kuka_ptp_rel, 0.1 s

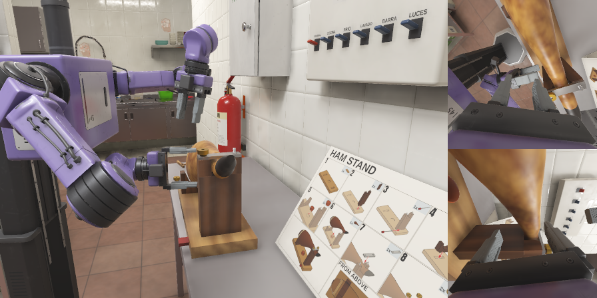R joints 52 33 69 131 -99 134 -52, 396 -57 207, 100 2 -1, 0 16 99, 87. L joints 90 17 109 98 52 139 93, 386 -13 345, -20 -2 -98, 85 -50 -16, 44. Torso joints 819. Base. Camera 460 -861 469, 3 97 -25, 100 -3 -1

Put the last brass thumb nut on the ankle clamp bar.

L: PTP_REL {A1 -0.87, A2 4.20, A3 -0.14, A4 3.35, A5 1.11, A6 -0.17, A7 -2.89}
